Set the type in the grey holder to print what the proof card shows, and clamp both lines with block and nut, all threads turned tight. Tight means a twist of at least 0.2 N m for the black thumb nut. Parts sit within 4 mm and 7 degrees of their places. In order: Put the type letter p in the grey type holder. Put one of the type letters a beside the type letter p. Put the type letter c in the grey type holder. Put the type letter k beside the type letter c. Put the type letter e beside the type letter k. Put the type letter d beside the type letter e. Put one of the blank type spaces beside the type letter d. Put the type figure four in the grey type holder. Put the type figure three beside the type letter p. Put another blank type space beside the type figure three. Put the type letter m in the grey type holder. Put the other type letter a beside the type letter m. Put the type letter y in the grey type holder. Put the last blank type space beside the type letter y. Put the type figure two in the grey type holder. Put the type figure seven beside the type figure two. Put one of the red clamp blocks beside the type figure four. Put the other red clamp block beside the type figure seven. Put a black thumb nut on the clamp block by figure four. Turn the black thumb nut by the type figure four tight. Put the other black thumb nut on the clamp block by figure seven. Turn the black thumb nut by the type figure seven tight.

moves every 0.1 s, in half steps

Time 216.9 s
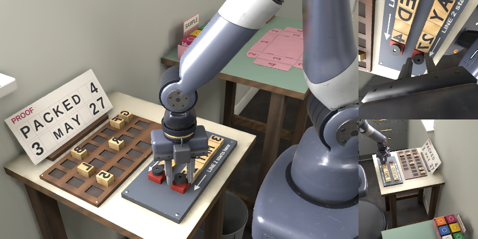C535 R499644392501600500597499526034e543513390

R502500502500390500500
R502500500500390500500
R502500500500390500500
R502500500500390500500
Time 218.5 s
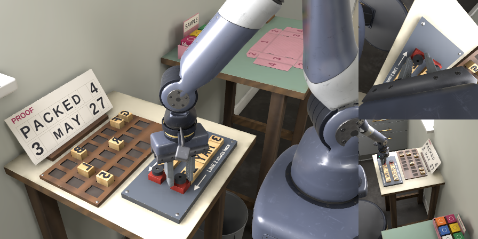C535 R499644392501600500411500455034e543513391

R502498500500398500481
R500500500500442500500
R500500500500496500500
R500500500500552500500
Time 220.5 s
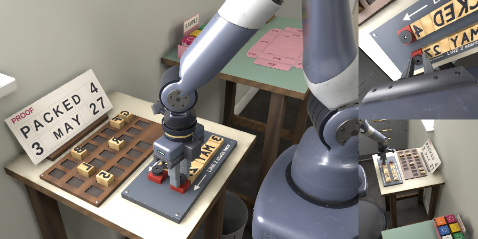C535 R499644392501600500572499570024e543513391

R500498498500610500500
R500498498500610500500
R500498498500612500500
R500498498500612500500
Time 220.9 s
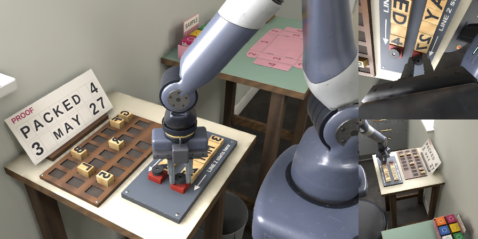C535 R499644392501600500600499504024e543513391

R500498498500610502500
R498498498500610502500
R498498498500612500500
R498498498500610502500
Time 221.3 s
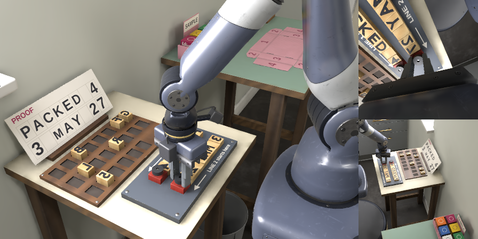C535 R499644392501600500562499421024e543513391

R498498498500602502500
R498498498500564502500
R498498498500522502500
hold
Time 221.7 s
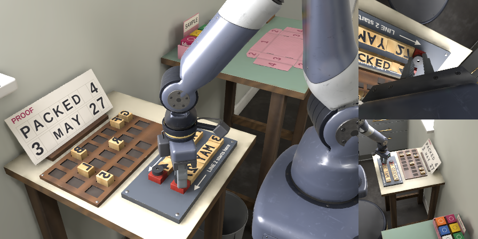C535 R499644392501600500517500401024e543513390

hold
R498498500500492500510
R498498500500480500500
R500498498500444502500
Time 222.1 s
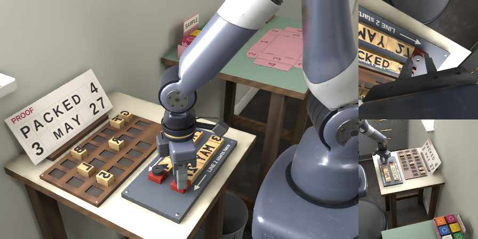C535 R499644392501600500521500402033e543513390

R502498500500408502500
R502498500500392500500
R502500500500390500500
R502500500500390500500
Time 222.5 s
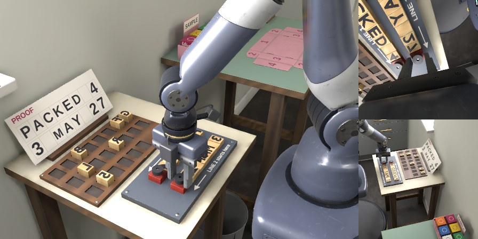C535 R499644392501600500578500437034e543513390

R502500502500390500500
R500498502500390500500
R500498500500392500500
R502500500500390500500
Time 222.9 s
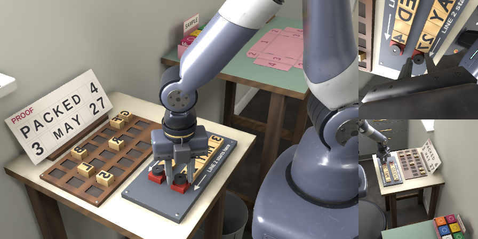C535 R499644392500600500597500526034e543513390

R502500500500390500500
R502500502500390500500
R502498502500390500500
R502498500500390500500
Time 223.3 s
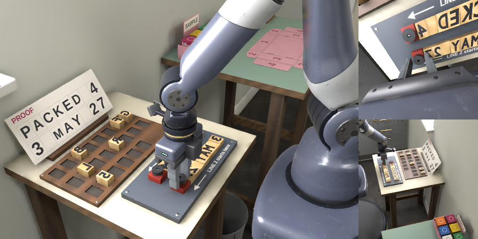C535 R499644392501600500545500589034e543513391

R500500500502392500500
R500500500502392500500
R502500500500388500500
R502498500500390500500
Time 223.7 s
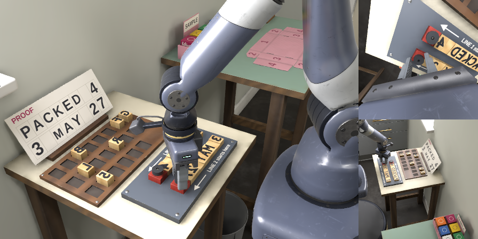C535 R499644392500600500475500597034e543513390

R502498502500390500500
R502500500500390498500
R500500500500388500500
R500500500500390500500
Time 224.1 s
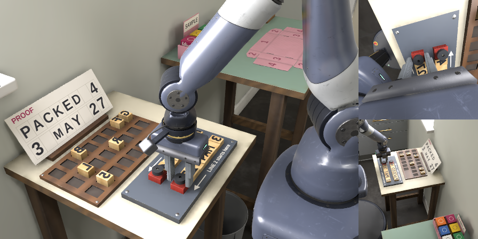C535 R499644392501600500407501536034e543513390

R502498502500390500500
R502498502500390500500
R502498500500390500500
R502500500500390500500
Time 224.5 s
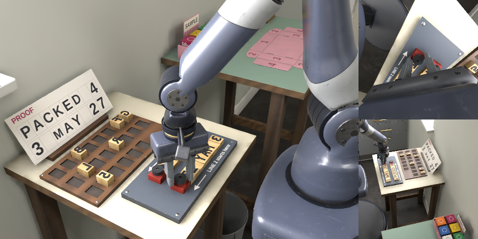C535 R499644392501600500411501455034e543513390

R500500500500400500481
R500500500500444500500
R502500500500496502500
R498498500500552502500
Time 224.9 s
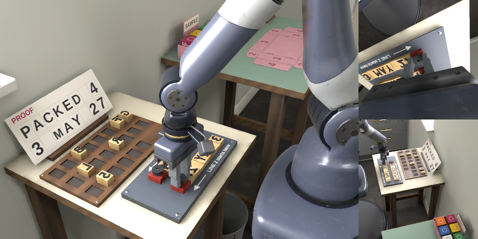C535 R499644392501600500438501422025e543513390

R498498500500592500500
R500498500500608502500
R500498500500612502500
R500498500500612500500
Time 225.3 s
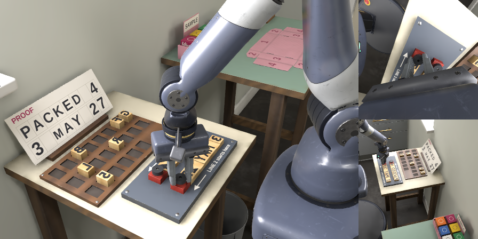C535 R499644392501600500401501486024e543513390

R500498500500610502500
R500498500500610502500
R500498500500610500500
R500498500500610500500
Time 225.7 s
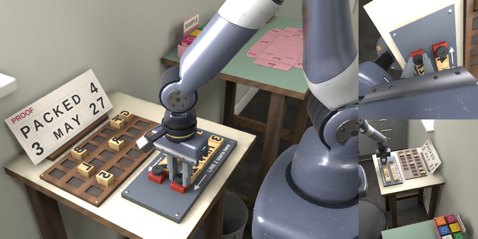C535 R499644392501600500423501564024e543513390

R500498500500610502500
R500498500500610502500
R500498500500608500500
R500498500500608500500
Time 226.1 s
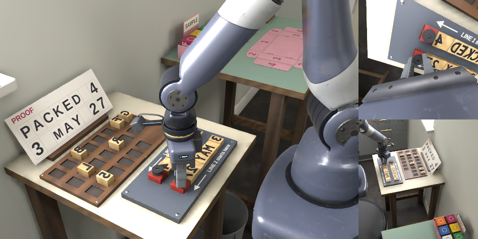C535 R499644392501600500496500600024e543513391

R500498498500610500500
R500498498500610500500
R500498498500610500500
R500498498500610500500
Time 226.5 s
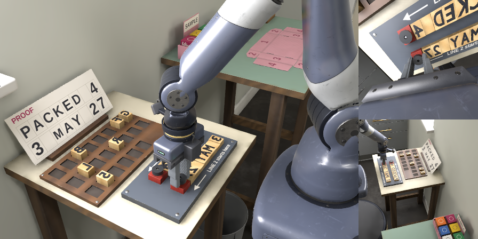C535 R499644392501600500571499570024e543513391

R500498498500612500500
R500498498500612500500
R500498498500610500500
R500498498500610500500
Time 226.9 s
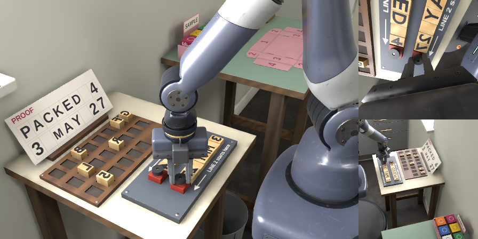C535 R499644392501600500600499494024e543513391

R500498498500610500500
R500498498500610500500
R498498498500610500500
R498498498500610500500
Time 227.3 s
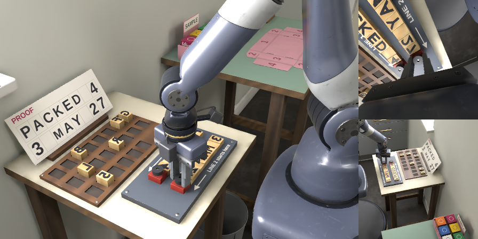C535 R499644392501600500570499429024e543513391

R498498498500602500500
R498498498500562502500
R498498500500522502500
hold
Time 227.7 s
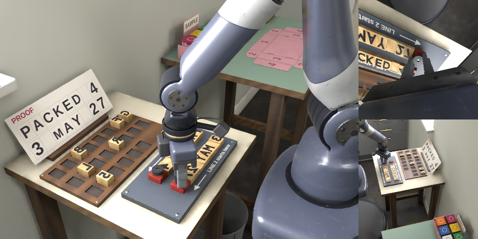C535 R499644392501600500517500402024e543513391

hold
R498498500500492500510
R498498498500480500500
R500498498500444500500
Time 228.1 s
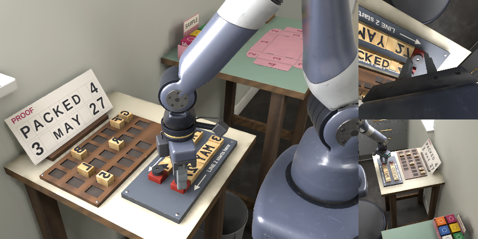C535 R499644392501600500524500403034e543513390

R502498500500408502500
R502498502500392502500
R502500502500392500500
R502500500500390500500
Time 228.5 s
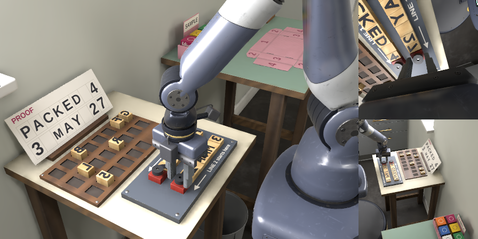C535 R499644392500600500578500437034e543513390

R502500500500390500500
R502498500500390500500
R502500500500390500500
R500500500500390500500
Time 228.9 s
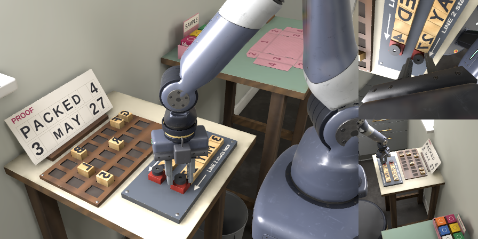C535 R499644392501600500597500526034e543513390

R502500502500390500500
R502498502500390500500
R502498500500392500500
R500498500500390500500
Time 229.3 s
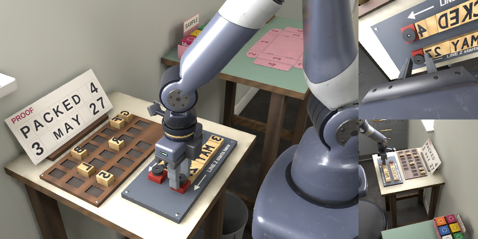C535 R499644392501600500546500589034e543513390

R500500500502388500500
R502500500502392500500
R502500500500390500500
R502498502500390500500
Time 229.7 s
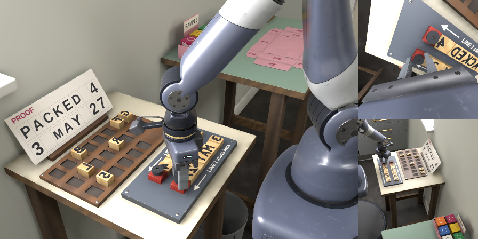C535 R499644392500600500464500593034e543513390

R502498502500390500500
R502500500500390500500
R500500500500390500500
R500500500500390500500
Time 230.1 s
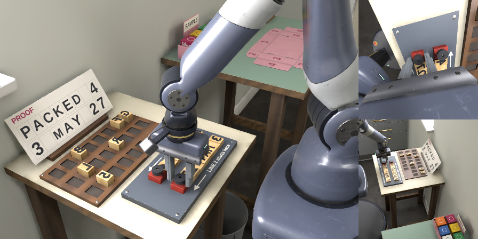C535 R499644392500600500407501536034e543513390

R502498500502390500500
R502498502502390500500
R502500502500390500500
R502500500500392500500
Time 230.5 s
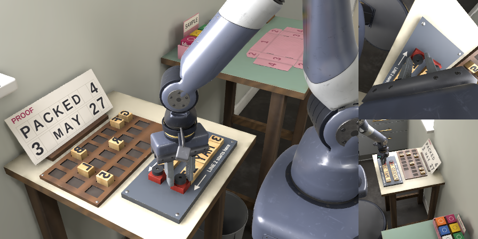C535 R499644392500600500407500464034e543513390

R500500500500400500481
R500498500500442500500
R502498500500498500500
R500498500500552500500
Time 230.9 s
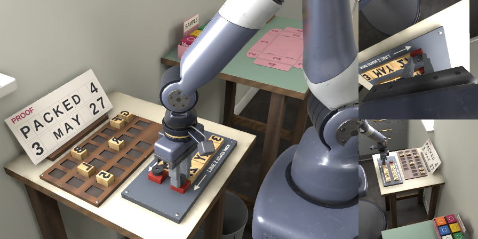C535 R499644392501600500437501422025e543513390

R500498500500590500500
R500498500500608502500
R500498500500614500500
R500498500500612500500
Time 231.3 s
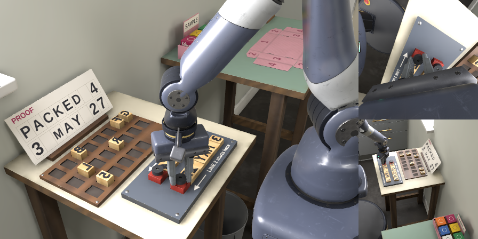C535 R499644392501600500403501475024e543513390

R500498500500610500500
R500498500500610500500
R500498500500610502500
R500498500500610502500
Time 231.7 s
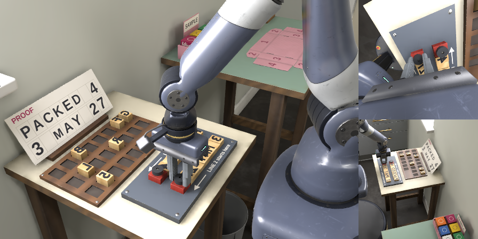C535 R499644392501600500423501564024e543513390

R500498500500610500500
R500498500500610500500
R500498500500610502500
R500498500500610502500
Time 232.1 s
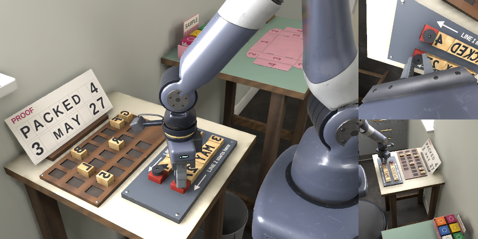C535 R499644392501600500496500600024e543513391

R500498500500610500500
R500498498500610500500
R500498498500610500500
R500498498500612500500
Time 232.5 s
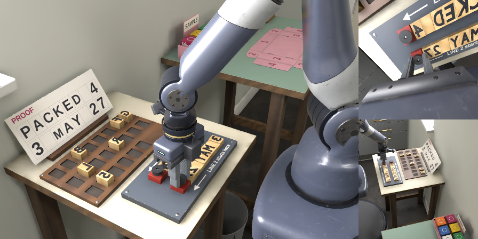C535 R499644392501600500571499570024e543513391

R500498498500610500500
R500498498500610500500
R500498498500610500500
R500498498500610500500
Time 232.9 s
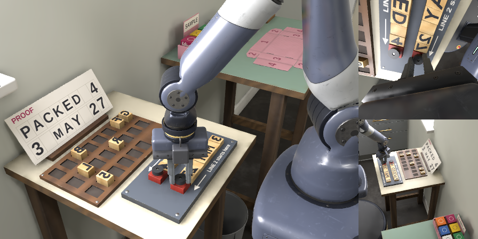C535 R499644392501600500600499504024e543513391

R500498498500610500500
R500498498500610500500
R500498498500610500500
R498496498500612500500
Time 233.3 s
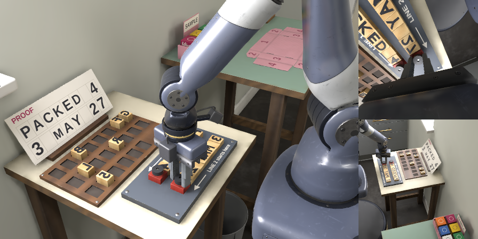C535 R499644392501600500563499422024e543513391

R498496498500604500500
R498496498500564500500
hold
R498496500500504502500
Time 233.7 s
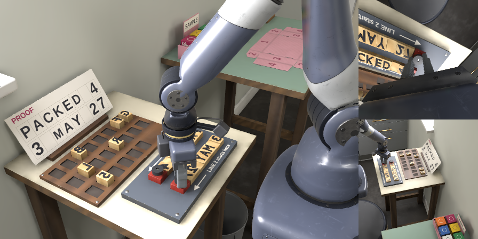C535 R499644392501600500518500402024e543513391

hold
hold
R498496500500492502510
R498496498500478502500
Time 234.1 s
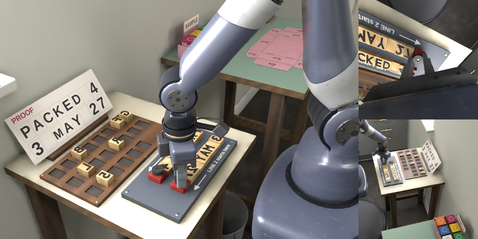C535 R499644392501600500517500402026e543513391

R502498498500444500500
R502500500500410500500
R502500502500394500500
R502500502500390500500
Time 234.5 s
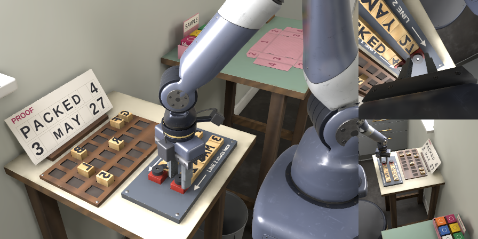C535 R499644392501600500563499422034e543513390

R502500500500390500500
R502500500500388500500
R502498500500390500500
R502498500500390500500
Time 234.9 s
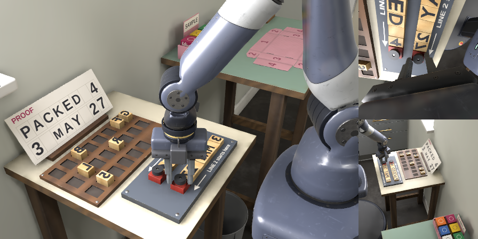C535 R499644392501600500600499495034e543513390

R502500500500392500500
R500500502500390500500
R500500502500390500500
R502498500500390500500
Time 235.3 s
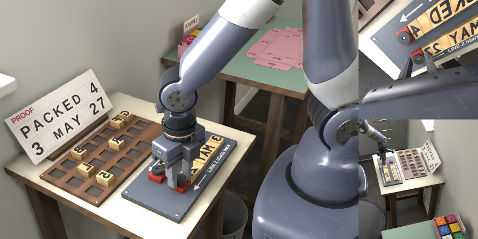C535 R499644392501600500571500570034e543513390

R502498500500388500500
R502500500500390500500
R502500500500390500500
R502498500500392500500
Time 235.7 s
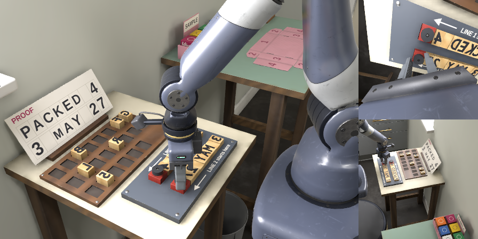C535 R499644392501600500484500599034e543513390

R500498502500390500500
R500500502500390500500
R502500500502390500500
R502500500502390500500
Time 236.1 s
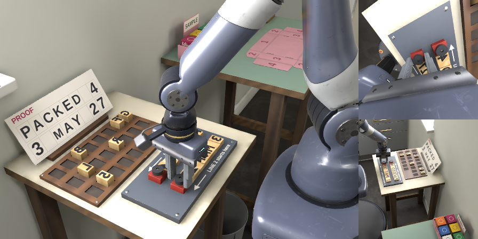C535 R499644392501600500416500554034e543513390

R502498500500390500500
R500498502500390500500
R500500502500390500500
R502500500500392500500
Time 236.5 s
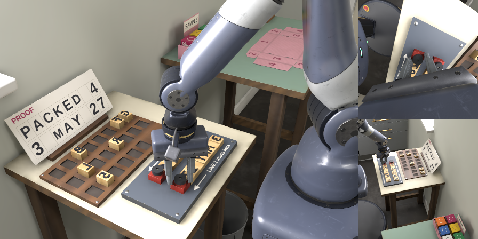C535 R499644392501600500403501474034e543513390

R502498500500390500500
R502498500500398500481
R502500500500442500500
R502500500500498500500
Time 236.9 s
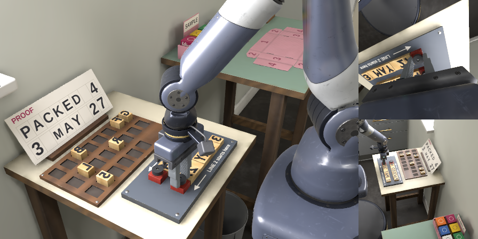C535 R499644392501600500440501420025e543513390

R498500500500550500500
R498500500500588500500
R498500500500604502500
R500500500500608502500
